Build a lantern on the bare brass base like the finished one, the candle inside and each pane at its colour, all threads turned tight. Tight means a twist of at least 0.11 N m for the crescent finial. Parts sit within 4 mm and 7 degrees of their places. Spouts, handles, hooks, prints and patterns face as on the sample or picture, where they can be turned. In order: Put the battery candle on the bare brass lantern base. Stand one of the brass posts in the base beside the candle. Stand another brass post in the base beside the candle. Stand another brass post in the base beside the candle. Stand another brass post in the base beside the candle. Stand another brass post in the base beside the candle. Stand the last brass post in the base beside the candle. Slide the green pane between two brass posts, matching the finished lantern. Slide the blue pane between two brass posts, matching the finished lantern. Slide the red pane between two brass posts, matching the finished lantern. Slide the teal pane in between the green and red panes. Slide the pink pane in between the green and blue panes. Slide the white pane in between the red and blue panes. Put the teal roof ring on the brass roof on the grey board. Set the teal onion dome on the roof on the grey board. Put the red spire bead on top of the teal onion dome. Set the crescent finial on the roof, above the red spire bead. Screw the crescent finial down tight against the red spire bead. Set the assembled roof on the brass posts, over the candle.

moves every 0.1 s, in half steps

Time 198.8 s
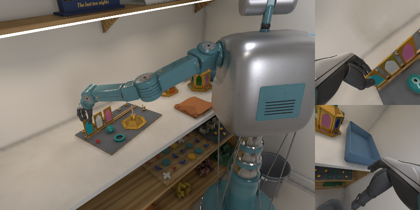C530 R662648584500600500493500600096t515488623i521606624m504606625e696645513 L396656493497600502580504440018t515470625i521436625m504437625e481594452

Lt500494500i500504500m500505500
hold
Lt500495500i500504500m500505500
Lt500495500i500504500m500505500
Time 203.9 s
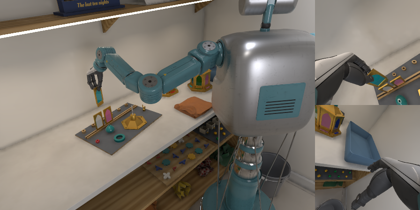C530 R662648584500600500493500600096t515488623i521606624m504606625e696644512 L415619513496600501587504451000t515460625i521445625m505446626e483595449

L576496583500486498500
L576496583502486498500
L576496583502484500500
L576496583500484500500
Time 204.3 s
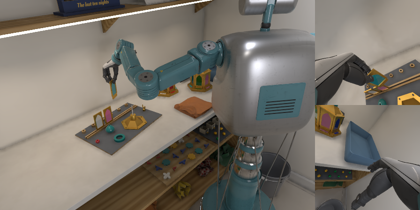C530 R662648584500600500493500600096t515488623i521606624m504606625e696644512 L431618531496600501592504461000t515460625i521445625m505446626e480592453

L576496583500486498500e468478558
L574498582500486498500e467476566
Re502500500 L574498582500484500500e468470574
L576498583500484500500
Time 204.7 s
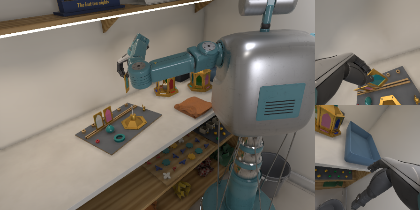C530 R662648584500600500493500600096t515488623i521606624m504606625e696645513 L447618549496600500596504472000t515460625i521445625m505446626e473587467

L576494583502484500500
L576498581500486498500
L576498583500486498500
L576498583500484498500
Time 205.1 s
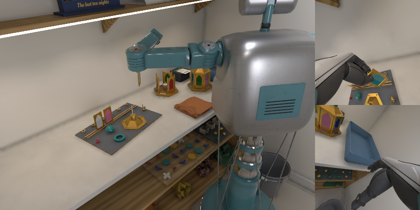C530 R662648584500600500493500600096t515488623i521606624m504606625e696644512 L462617564496600500598504481000t515460625i521445625m505446626e469577489

L576498583500484500500
L576498583500484500500e525454614
L576498583502486500500
L576496583502486500500
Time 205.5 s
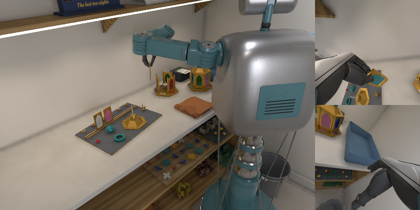C530 R662648584500600500493500600096t515488623i521606624m504606625e696644512 L480617584496600500600504494000t515460625i521445625m505446626e474567514

L576500581500486500500
L576500583500486500500e567482606
L576500583500486500500e578470597
L576500583502484500500e589472592
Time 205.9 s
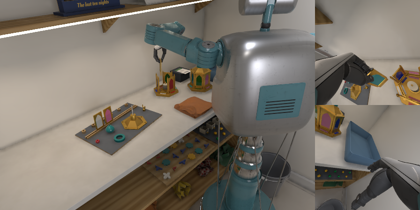C530 R662648584500600500493500600096t515488623i521606624m504606625e696644512 L495617600496600499600504504000t515460625i521445625m505446626e489562537

L576498581502484500500t500489496i499505498m500507496e598480585
L574502578500486500500e603496578
L569502576502488500500e604510568
L555506560502490500500
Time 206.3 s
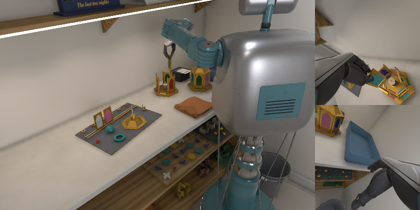C530 R662648584500600500493500600096t515488623i521606624m504606625e696644512 L511617617496600498599504516000t515460625i521444625m504446625e511561555

L537508541502494500500
L517516522502496500500
L505522507
L500516500
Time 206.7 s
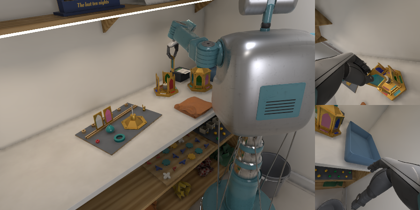C530 R662648584500600500493500600096t515488623i521606624m504606625e696644512 L516621623496600499598504519000t515460625i521444625m504447625e520565560

hold
hold
hold
hold
L500504500500504498500
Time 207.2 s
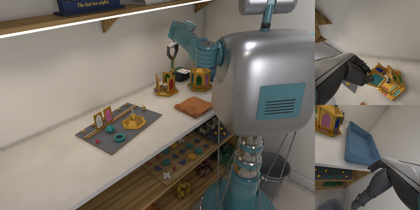C530 R662648584500600500493500600096t515488623i521606624m504606625e696644512 L516621623496600499598504519000t515460625i521444625m504447625e520565559

L500510500501510496500
L498514498501514494500
L498518498503518494500
L500524498503514496500
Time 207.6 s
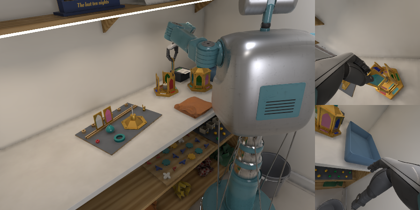C530 R662648584500600500493500600096t515488623i521606624m504606625e696644512 L516624623499600501600501509000t515460625i521444625m504447625e515566558

L500526500
L500530500
L500532500
L500546500
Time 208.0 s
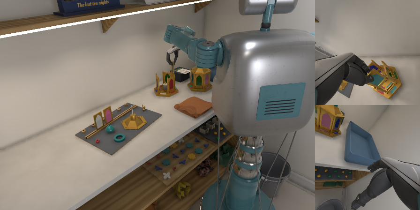C530 R662648584500600500493500600096t515488623i521606624m504606625e696644512 L516632623500600501600500507000t515460625i521444625m504447625e514569558

L500558500e507528507
L500572500e509532505
L500574500e511534506
L500558500t499489496i500506498
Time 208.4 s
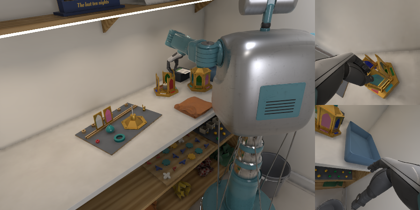C530 R662648584500600500493500600096t515488623i521606624m504606625e696644512 L516647622500600501600500507000t515460625i521444625m504447625e516576559

L500534500
L500514500
L500504500
hold
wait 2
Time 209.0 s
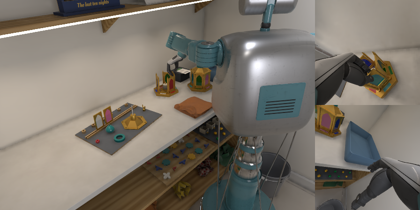C530 R662648584500600500493500600096t515488623i521606624m504606625e696644512 L516650623500600501600500507000t515461625i521444625m504447625e517578559

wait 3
L500502500500498500500
L500504500
L500506498
L500506500
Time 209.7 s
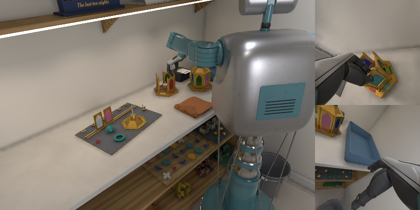C530 R662648584500600500493500600096t515488623i521606624m504606625e696644512 L516650623500600501600500508000t515461625i521444625m504447625e517579559

L500506500
hold
L500502500
hold
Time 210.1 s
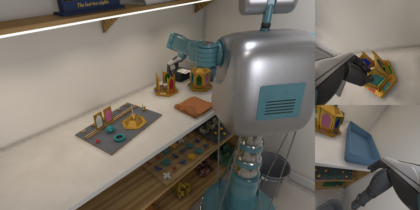C530 R662648584500600500493500600096t515488623i521606624m504606625e696644512 L516652623500600501600500508000t515461625i521444625m504447625e517579559

hold
hold
L500504500
L500506500
L500508500500500498500
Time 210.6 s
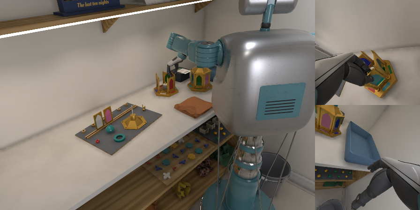C530 R662648584500600500493500600096t515488623i521606624m504606625e696644512 L516652622500600501600500508000t515461625i521444625m504447625e517580559

L498508500
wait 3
Lt499494499i500503499m500503499
Lt500499500i500501500m500501500
Lt500501500i500499500m500499500
Lt500501500i500498500m500498500
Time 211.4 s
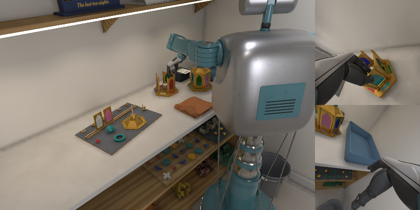C530 R662648584500600500493500600096t515488623i521606624m504606625e696644512 L516653622501600501600499508003t515462625i521443625m504446625e517580559

Lt500502499i500497499m500497499
Lt500503500i500497500m500497500
Lt500504499i500496500m500497500
Li500498501m500497501
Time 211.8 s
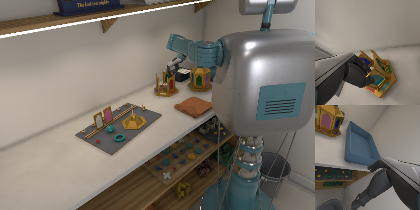C530 R662648584500600500493500600096t515488623i521606624m504606625e696644512 L516653622501600501600499508008t515465625i521440625m504443625e517581559

Li500500501m500498500
Lt500501500i500501500
Lm500499500
hold
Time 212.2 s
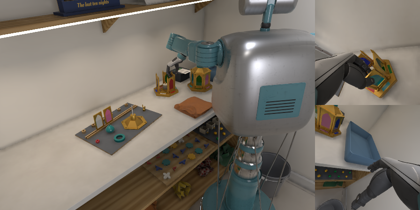C530 R662648584500600500493500600096t515488623i521606624m504606625e696644512 L516653622501600501600499508011t515467624i521440625m504441625e517581559

hold
L500492500
L500482500
L500474500
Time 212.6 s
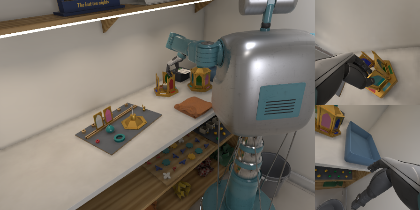C530 R662648584500600500493500600096t515488623i521606624m504606625e696644512 L516652622501600501600499508012t515467624i521440625m504440625e517580559

L500472500
L500466500
L500458498
L491456489500502500500
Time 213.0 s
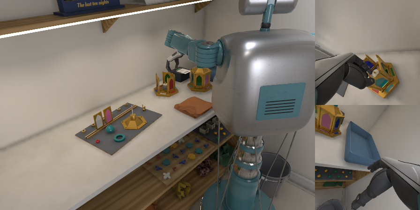C530 R662648584500600500493500600096t515488623i521606624m504606625e696644512 L516643622501600501600499507012t515467624i521440625m504440625e515575558

L477458477500506500500
L454466454500510500500e429462458
L434476433500514502500e411462440
L423484423500516502500
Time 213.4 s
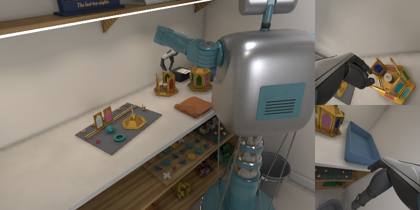C530 R662648584500600500493500600096t515488623i521606624m504606625e696644512 L504636611500600502600500499012t515467624i521440625m504440625e500568550

L422488421500516500500
L424492419498514500500
L424494419498514500500
L424496419498516502500
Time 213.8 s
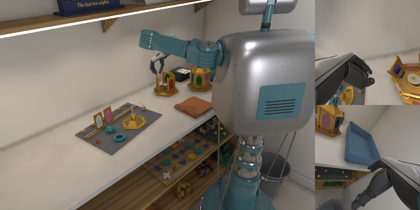C530 R662648584500600500493500600096t515488623i521606624m504606625e696644512 L487634593500600501599500487012t515467624i521440625m504440625e482567530

L422498419500516502500
L422498421500516500500
L424500421500516500500
L422502419500514502500
